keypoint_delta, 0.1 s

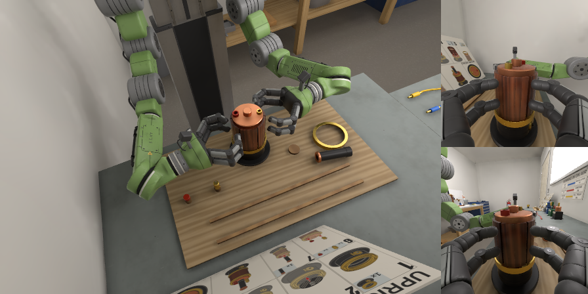R -26 495 396, 87 -4 48, 48 -1 -88, 47, tips 18 -32 130, 18 31 130, -18 32 131, -18 -32 131. L 41 494 432, -87 -4 -48, -48 -1 88, 48, tips 19 32 130, 18 -32 131, -18 -31 130, -18 31 130. Base. Camera 620, -11 81 57, 99 13 0

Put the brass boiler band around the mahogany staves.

R497501499498499503503499496t500499501i500501501m500501501r500499501 L502501502499499504503499496t500502504i500496505m500496505r500504505 B500500500
